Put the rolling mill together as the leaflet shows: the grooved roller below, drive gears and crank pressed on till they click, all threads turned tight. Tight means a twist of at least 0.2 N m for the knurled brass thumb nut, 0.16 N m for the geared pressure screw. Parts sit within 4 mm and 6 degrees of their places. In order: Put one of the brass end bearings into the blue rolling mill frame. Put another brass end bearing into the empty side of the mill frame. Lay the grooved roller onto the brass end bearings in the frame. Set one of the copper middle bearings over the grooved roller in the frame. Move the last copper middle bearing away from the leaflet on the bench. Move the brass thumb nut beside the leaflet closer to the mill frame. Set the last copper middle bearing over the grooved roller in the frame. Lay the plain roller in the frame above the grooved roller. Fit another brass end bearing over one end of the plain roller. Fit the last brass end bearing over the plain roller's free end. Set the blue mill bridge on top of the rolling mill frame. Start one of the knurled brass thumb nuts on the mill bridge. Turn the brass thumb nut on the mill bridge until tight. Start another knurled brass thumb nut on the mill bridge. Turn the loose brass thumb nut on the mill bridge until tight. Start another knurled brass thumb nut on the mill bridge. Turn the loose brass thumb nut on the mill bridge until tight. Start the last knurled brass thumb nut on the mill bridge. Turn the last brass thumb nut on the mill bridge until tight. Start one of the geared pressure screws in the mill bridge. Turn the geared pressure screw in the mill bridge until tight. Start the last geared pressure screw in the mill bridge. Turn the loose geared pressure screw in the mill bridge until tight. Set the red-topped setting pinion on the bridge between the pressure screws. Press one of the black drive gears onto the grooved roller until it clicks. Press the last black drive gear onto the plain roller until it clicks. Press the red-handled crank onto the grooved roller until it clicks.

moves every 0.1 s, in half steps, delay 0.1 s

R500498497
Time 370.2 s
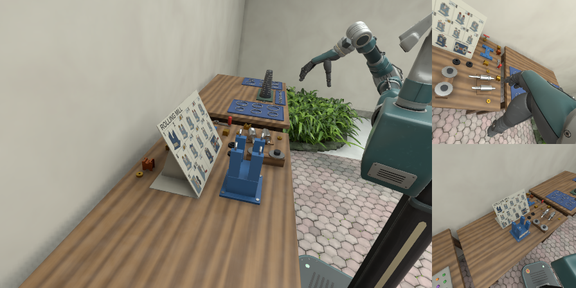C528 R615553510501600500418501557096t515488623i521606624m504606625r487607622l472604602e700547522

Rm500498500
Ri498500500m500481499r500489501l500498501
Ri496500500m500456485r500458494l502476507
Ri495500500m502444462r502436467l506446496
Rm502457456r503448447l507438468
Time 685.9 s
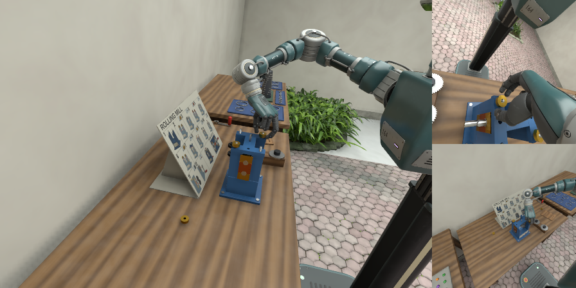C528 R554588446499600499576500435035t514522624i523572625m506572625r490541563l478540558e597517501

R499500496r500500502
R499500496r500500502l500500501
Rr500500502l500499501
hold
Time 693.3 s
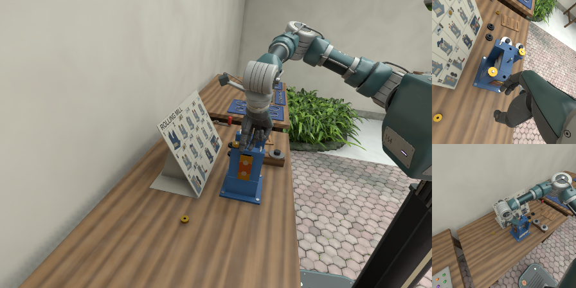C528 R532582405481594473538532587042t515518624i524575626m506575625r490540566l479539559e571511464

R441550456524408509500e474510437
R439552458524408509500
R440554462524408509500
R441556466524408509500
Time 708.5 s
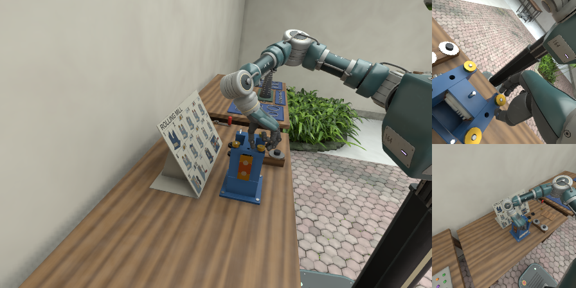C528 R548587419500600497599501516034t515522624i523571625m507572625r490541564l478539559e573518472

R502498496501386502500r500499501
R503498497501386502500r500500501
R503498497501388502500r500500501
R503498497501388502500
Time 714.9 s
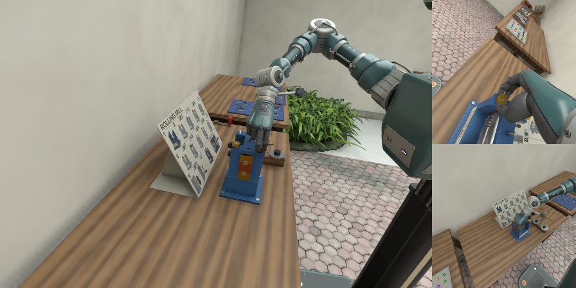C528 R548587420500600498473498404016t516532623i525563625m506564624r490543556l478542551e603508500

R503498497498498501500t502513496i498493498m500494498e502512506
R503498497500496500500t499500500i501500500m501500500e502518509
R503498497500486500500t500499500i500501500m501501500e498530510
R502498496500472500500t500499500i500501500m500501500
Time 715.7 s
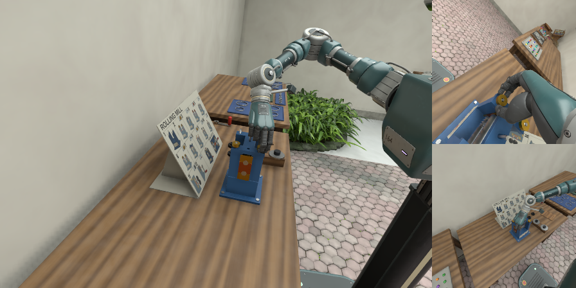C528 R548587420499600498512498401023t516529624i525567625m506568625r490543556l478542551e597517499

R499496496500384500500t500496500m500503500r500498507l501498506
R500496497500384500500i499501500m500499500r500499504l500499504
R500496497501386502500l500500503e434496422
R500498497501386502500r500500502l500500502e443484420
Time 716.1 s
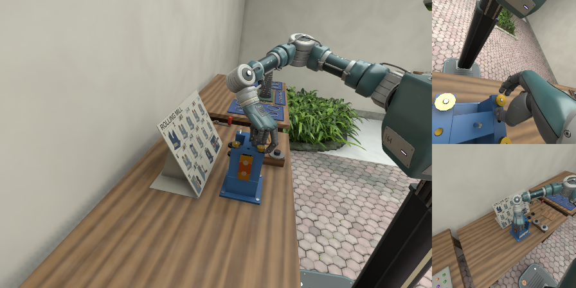C528 R547587420500600497580499440034t515522624i524571625m506572625r490540562l479540556e582521487

R502498496501386502500r500500502
R502498496501386502500r500500502
R502498496503386503500r500500502l500500501
R502498496503386503500r500500502
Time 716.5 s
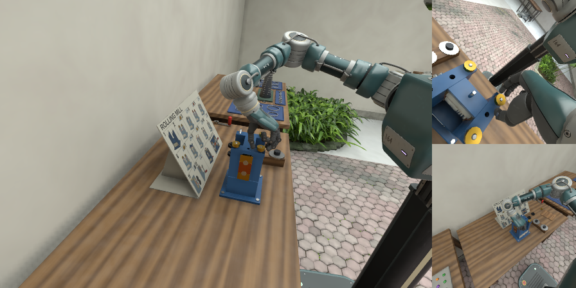C528 R547587419500600497599501516034t515522624i524571625m506571625r490540564l478540558e572519472

R502498496501386502500
R503498497503386500500l501499501
R503498497501386502500
R503498497501388502500
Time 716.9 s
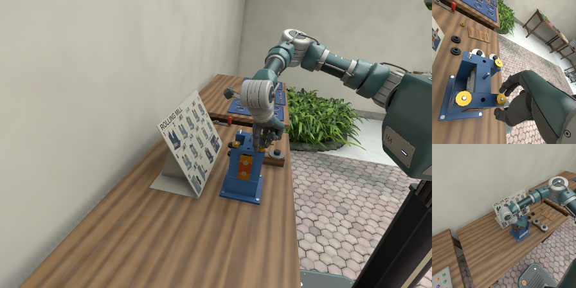C528 R548587419500600498548502588034t515522624i524571625m506571625r490540566l479539559e570516466

R503500497501388502500
R503500497501388502500e522476528
R503500497501386502500
R504500499501386502500
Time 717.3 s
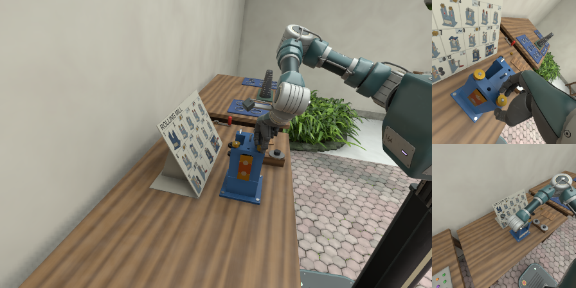C528 R548587419500600498480502598034t515522624i524571625m506571625r490540566l479539560e572513469

R504500499500388500500
R503500500500388500500
R503502500500386500500e580508595
R503502500501386502500
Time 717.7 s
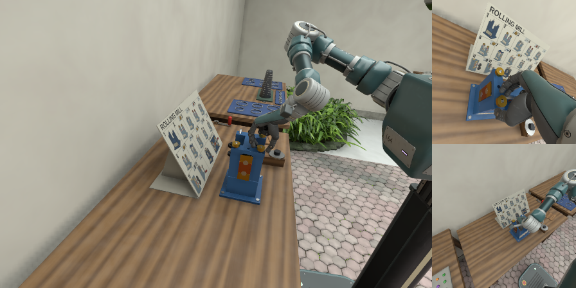C528 R548587419500600498416501554034t515522624i524571625m506571625r490540566l479539560e582511483

R503502500501390502500
R501502502500396500500
R501502502499406498500e573514553
R498502501499418498500
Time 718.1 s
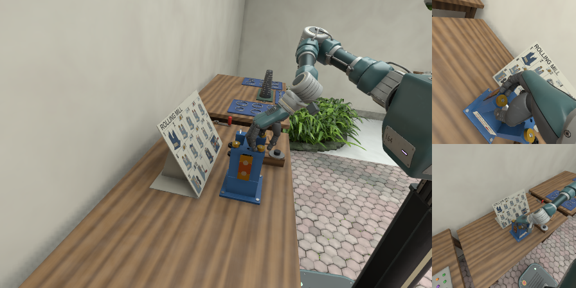C528 R549587419500600499402500479034t515522624i524571625m506571625r490540566l479539560e599515500

R499502498498426501500
R499500498498436501500
R500498500498460501500
hold
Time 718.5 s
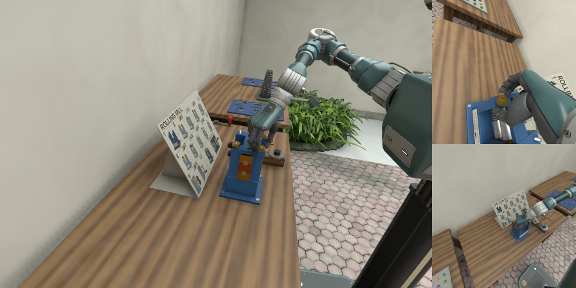C528 R549588420500600498426499432034t515522624i524571625m506571625r490540566l479539560e607516504

hold
hold
Rt500502500i500497500m500498500
R502500499500502500500t500508500i500492500m500492500
R502500499500506500500t500503500i500497500m500497500
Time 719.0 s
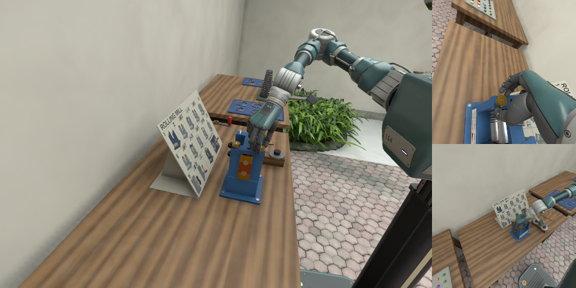C528 R548587420499600498431498428029t515524624i524568625m506569625r490540566l479539560e607516505

R503500497500510500500t500510498i500496499m500496499r500500499l500500499
R502500496502524499500t502524493i499489497m500490496r500500497l500500497
R502500496502542499500t504536485i498482494m499483493l501500497
R500498494500566500500t503531487i498484495r500500497e479518492
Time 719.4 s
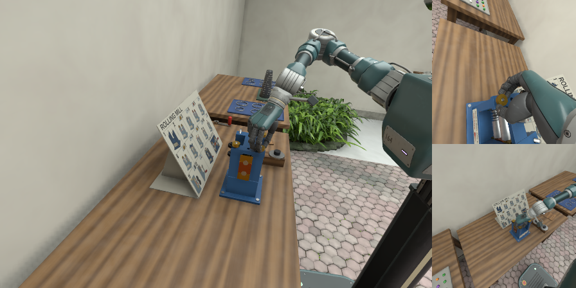C528 R549588420500600498423499436018t515531623i524564625m506565624r490540564l479539558e607516505

R500496494501584502500t504532485i497484494m499483493r500500497l501501497
R499496496500598503500t504534484i497483494m500482493
R498496494500608503500t505536482i497482493m500481492r500500497
R499496493498614501500r500500497l500500498
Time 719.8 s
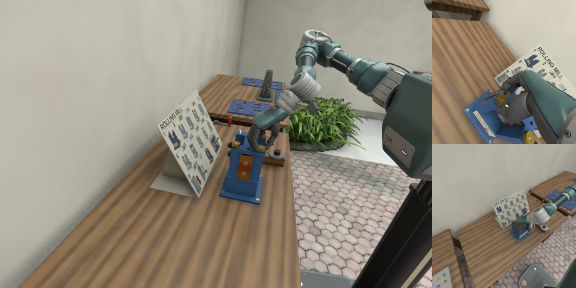C528 R549588419500600498400500491017t515532624i524563625m507564625r490540561l479540555e599517501

R499496493500614500500l500500498
R499494493500614500500t506535482i497484494r500501497l500500498
R500494494502614499500t507534484i497485495m497482492l500501498e431482406
R500494494502614499500t507532485i497486495m497483492e450446400
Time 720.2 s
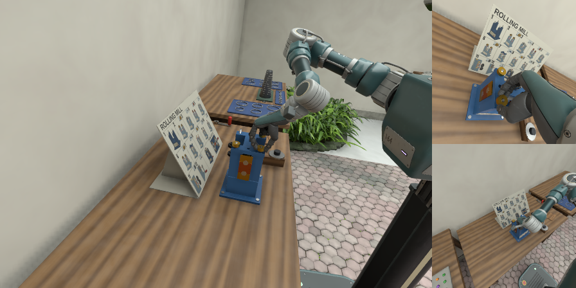C528 R548588419499600498424501565016t513532623i524562625m508565625r490540558l479540552e581516484

R499494496502614499500t507531486i498486495r499501499e467436407
R499494496500614500500t506529487m500484492l500501499e478448421
R500494497499614498500r499501499
R500494497499614498500t505528488i498486495m500484493r500502499e485504471
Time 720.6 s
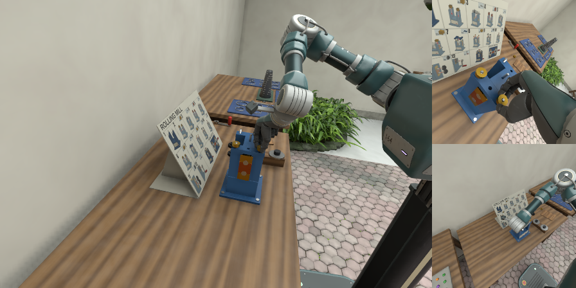C528 R548588419499600499493501600016t515532623i524563625m505565625r490541557l478541551e573507465

R497494497499614498500
R499494496499614498500
R500494497497616500500
R500494497497616500500e507516529
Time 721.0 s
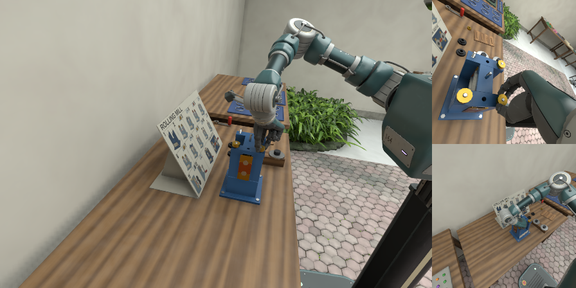C528 R548588420500600499573501568016t516532623i525563625m505565625r490543556l478542551e570511463

R500494497497614500500
R500494497497614500500
R502496499497614500500
R502496499497614500500t503529487i497484494
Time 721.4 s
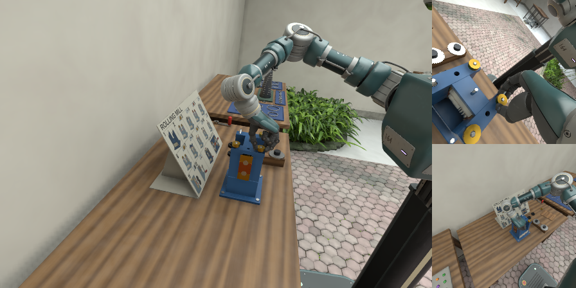C528 R547588420500600499600500505016t517532623i525564625m505564625r490543556l478542551e572513469

R502496499500614500500
R503496497500614500500
R503496497500614500500
R504496499498614501500
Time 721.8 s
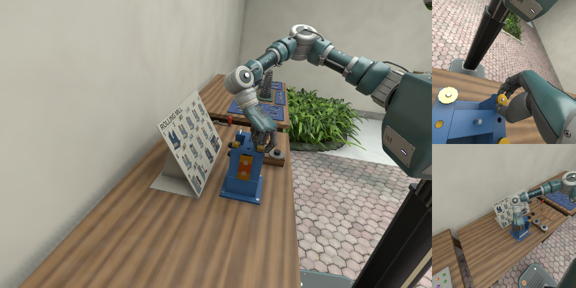C528 R548588420500600499573499431016t517532623i525563625m505564625r490543556l478542551e582514484

R504498499500614500500e578494568
R503498497500614500500e577496560
R503498497500612500500
R503498497498586501500
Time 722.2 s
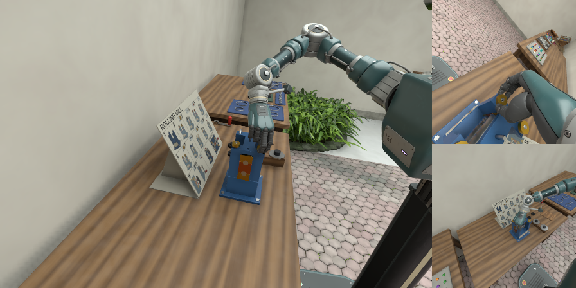C528 R548588420500600499501499400016t517532623i525563625m505564625r490543556l478542551e597512497

R502496496498542501500
R502498496500512500500
Rt502530487m501484492
hold
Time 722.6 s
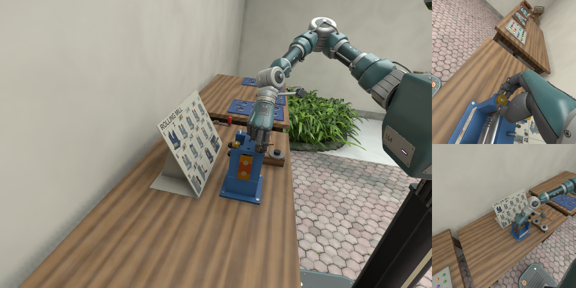C528 R548588420500600498473498404016t516532623i525563625m505564625r490543556l478542551e603507499

Rt502528489i497486495m500485493
R502496496500498500500t501514495i498493498m499493497
R503498497500496500500t500501500i500501500m499500500e500516506
R502498499500486500500t500500499m499501500e498530510
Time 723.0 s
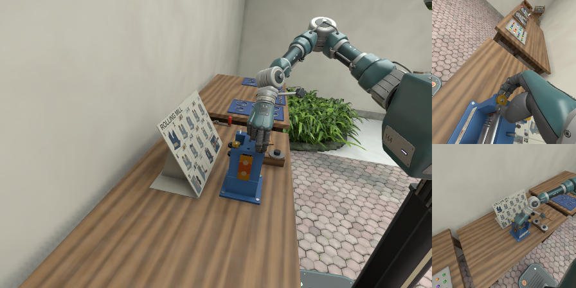C528 R548588420500600498474498404018t516531624i524563625m506564625r490543556l478542551e603507499

R502498499500472500500t500499500i500502500m499502500
R500498497500446500500i500502500m499502500
R500498497501414502500t500498500i500503500m500503500
R499498496500392500500t499493500i500506500m500506500r500499502l500499501
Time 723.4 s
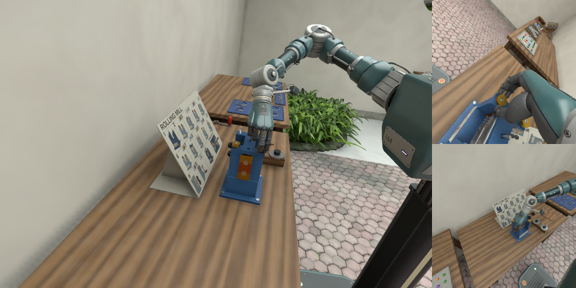C528 R548587420500600498501498400023t516528624i525566625m505567625r490543556l478542551e600513500

R499496496500384500500t499493500m501504500r500498506l500498505
R499496496500382500500t499495500i499503500r500498504l500498504
R502496496500384500500r500497504l501499506
R502498496501384502500r500498504
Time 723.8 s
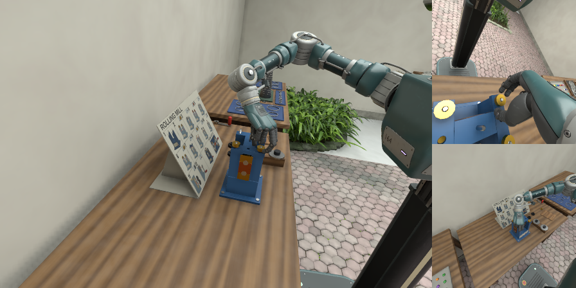C528 R547587420499600498573499432034t515522624i524571625m506571625r490541560l478540555e586519490

R500498497501384502500l501500504e443486420
R500498497501384502500l500500502
R502496496503384500500r500501502
R502498496504384502500l500500501e471484440
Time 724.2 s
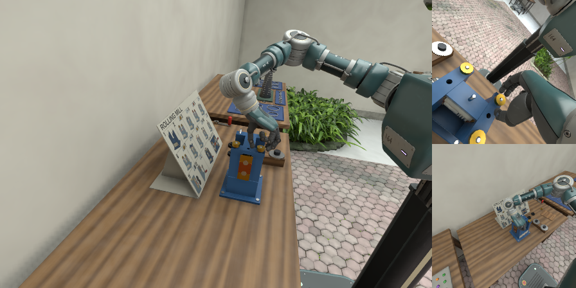C528 R547587420500600497600500506034t515522624i524571625m506571625r490539564l479539559e574518475

R500498494503384503500e483458441
R502498496501384502500e495444449
R503498497501384502500r500500501
R504500499501386502500e506470489
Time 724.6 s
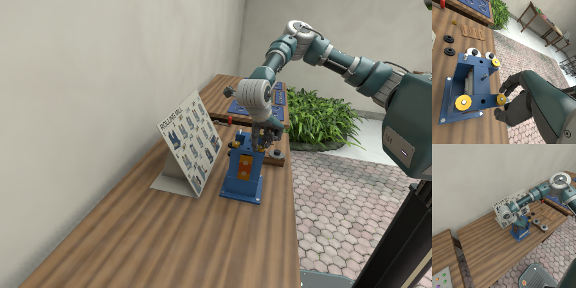C528 R547587419500600498564502577034t515522624i524571625m506571625r490540566l479539560e571511464

R503500497501386502500
R503500497501386502500
R505500496501386502500
R504500499501386502500e532482546
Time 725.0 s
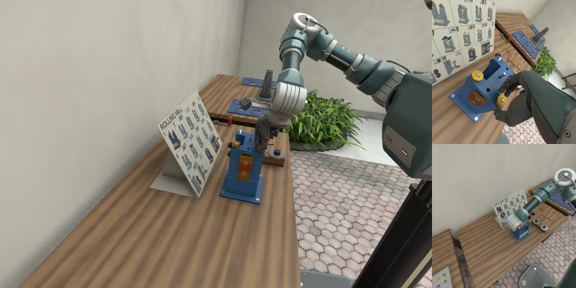C528 R548587419500600498488502599034t515522624i524571625m506571625r490540566l479539560e573506464

R504502499500384500500e541496565
R503502500500384500500
R503502500501386502500
R502500499501414502500
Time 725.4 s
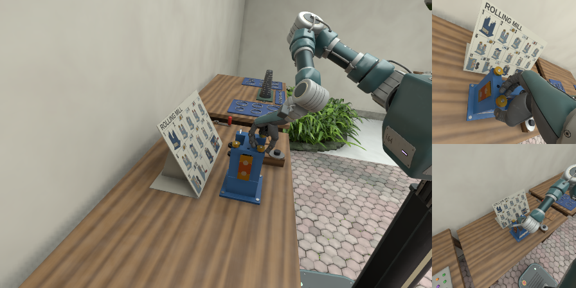C528 R548587419500600498419502559034t515522624i524571625m506571625r490540566l479539560e581504477

R503500497501456502500
hold
hold
hold
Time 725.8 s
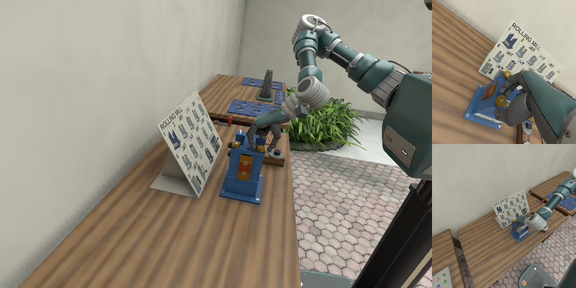C528 R549588419500600499405500532034t515522624i524571625m506571625r490540566l479539560e587506486

Rt500505500i500494500m500494500
R503500500500504500500t500511500i500489500m500489500
R502500499500506500500
R500500497500510500500t500508498i499497499m500497498r500500499l500500499
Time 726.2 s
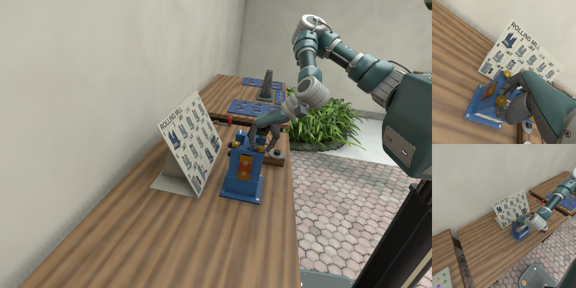C528 R549588419500600498406500534021t515528624i524564625m506565626r490540566l479539560e587506486

R503500497500524500500t502520493i498493497m499491495r500500497l500500497
R503500497500544500500t504533485i497486494m499485492l501500497
R500498497500570500500t504534483i498483493m499482491r500500497
R500498497500590500500t504535483i498481493m499480491r500500497l501501498e452498433
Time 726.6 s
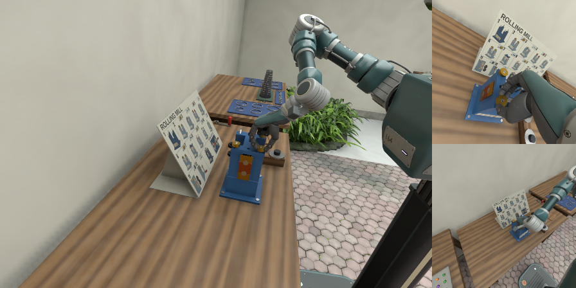C528 R549588419500600498416501554017t516532623i523563625m506565625r490540564l479539557e584506482

R500496497500600500500r500500497l501500498
R500496497500602500500r500500497l500500498
R502496496499600498500t504535483m500480491r500500497l500500498e472498447
R502496496499600498500e481488451
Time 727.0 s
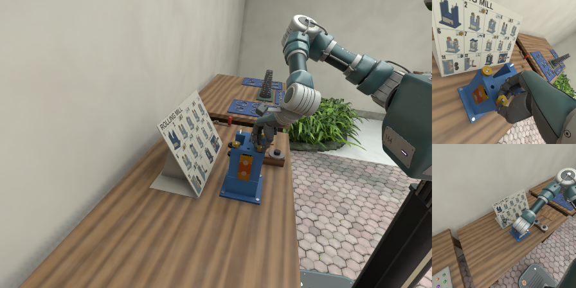C528 R548588419500600498470502595015t516532623i525562625m504564625r490540560l479540555e575507469

R500496497500602500500t504533484i496483493m501482491r500501497l500501498
R500496497500602500500t504531486m503483492l500501498
R500496497499602498500t503529487i496483494m503484493e490518495
R500496497499602498500t503528488i496483494m502484493r499501499l500501499
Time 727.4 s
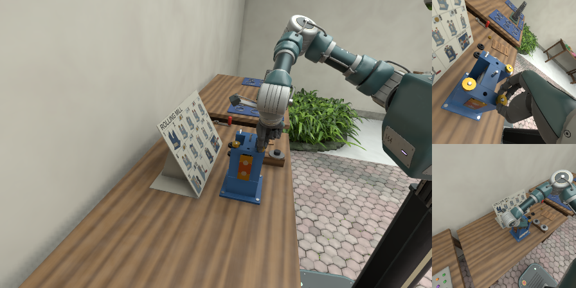C528 R548588419500600498540502591015t515533623i525563625m505563625r491541557l479541552e571507462

R499498498500602500500t503527488i496484494m500485493l500501499
R500498500498600501500t503525490i496485494m500486493r499501499
R502498499498600501500t503523491m500487494r500502499
R502498499500598500500t503520493i496487495
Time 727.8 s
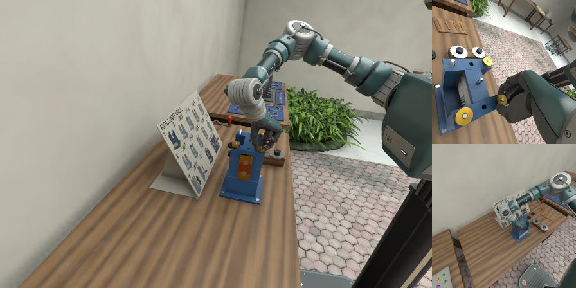C528 R548588420500600498591501542015t515533623i525563625m505564625r490541556l478542551e571511465

R502498499500576500500t503522492i496487495
R502498496501550502500t503525490i496485495m501486494
R502498496501536502500t504526489i496485494m501485493
R502498496500534500500t504528488i496484494
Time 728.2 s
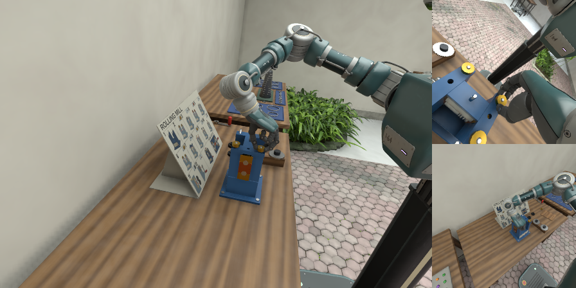C528 R548588420500600499600500495016t514532623i525563625m505564625r490543556l478542551e574513472

R500498497498534501500
R500498497498534501500t505528488m500484493
R502498496501534502500
R502498496501534502500
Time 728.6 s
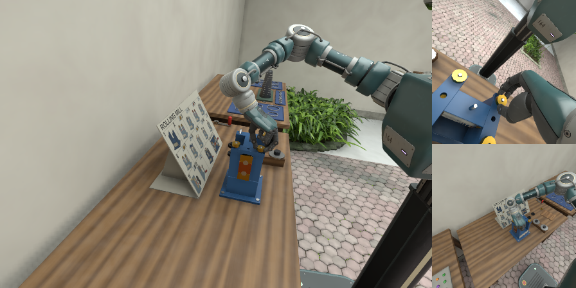C528 R548588420500600498596499470016t512532623i525562625m506564625r490543556l478542551e576514476

R500498494501534502500
R500498494498534501500t508527489
R500500494498534501500
R500500494501534502500
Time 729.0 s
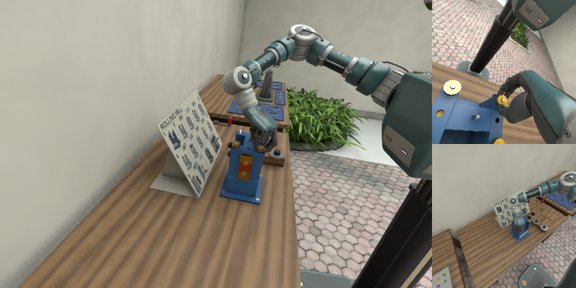C528 R548588420500600498586499449016t511532623i525562625m506565625r490543556l478542551e579514481

R500498494501536502500t511526489i497486494m499484493
R499498493500536503500
R499498493500536503500
R499498493500534503500t514526489i496488495
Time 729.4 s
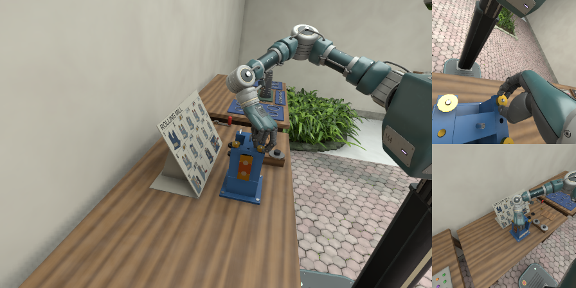C528 R548588421500600498571499430015t510532623i525560624m506564625r490543556l478542551e583514486

R499498493498522501500
hold
Rt516527489i496487495
R498498494501502502500
Rt517528488
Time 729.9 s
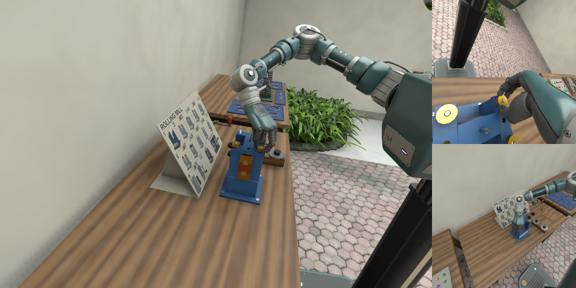C528 R548588421500600498562498422015t509532623i525560624m506564625r490543556l478542551e586514488

R498498494501504502500t518527489i495487495
R498498494500520503500
R499500493500532503500e523490517
R498500494500528503500t518527488m500485493
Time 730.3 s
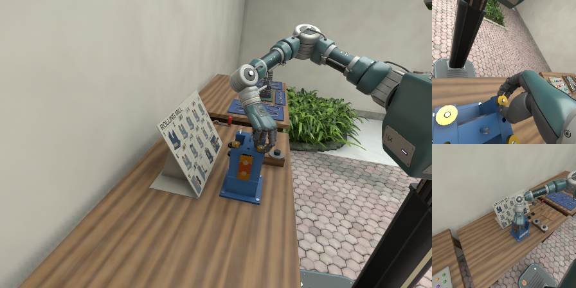C528 R548587420500600498555498417016t512531623i524563625m506563625r490543556l478542551e588513490

Rt516527489m500488495
Rm500491496
R506500500
Rt512521493i498487496m499493497
Rt504507498i499496499m500497499
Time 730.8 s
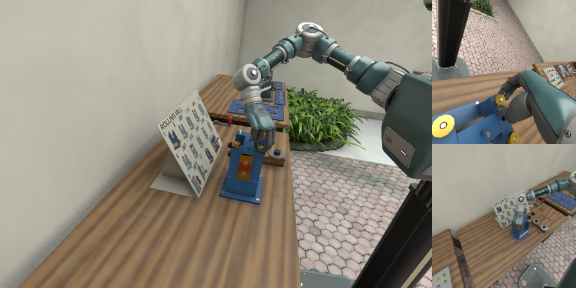C528 R547587419499600498549498413016t514531624i523564625m506561624r490543556l478542551e589512490

R506500500502498499500t500499500i500501500m500501500
R506500500502496499500t500499500i500501500
R504500502500492500500t502498500i500502500m500501500
R503498500501482502500t502498500i500502500m500502500
R503498500501470502500t502494500i500506500m500505500r500499501l500499501
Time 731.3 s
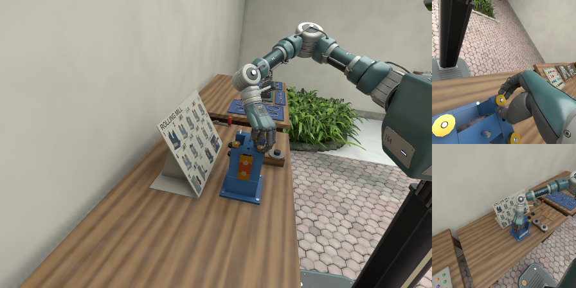C528 R547587420500600498551498414021t512528624i524566626m506564625r490543556l478542551e589512490

R502498499500454500500t501493501i500507500m500508500r500499502l500500503
R500500497500442500500t501495501i500504500m500508500r500498506l501498505
R502502496500436500500t501498500m500504500r500499504l500499503
R502502496501440502500r500497504l501498505
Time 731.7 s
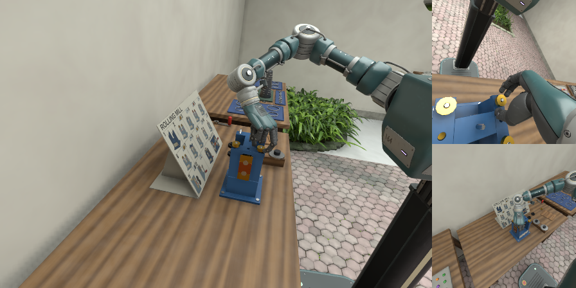C528 R547587420500600498577499436036t514522625i524572626m506572625r490541560l478540555e582514483

R503500497501462502500m500499500r500498503
Rr500499503l501499503
Rl500500502
R502500499r500501502
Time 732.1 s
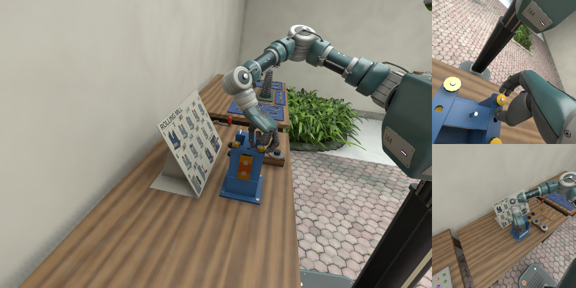C528 R547587420499600498590500455035t515522624i524572626m506572625r490539563l479539558e579514480

Rt500502500i500497500m500498500r500501502
Rt500507500i500491500m500492500
Rt500511500i500489500m500489500
Rt500504499i500497499m500498499
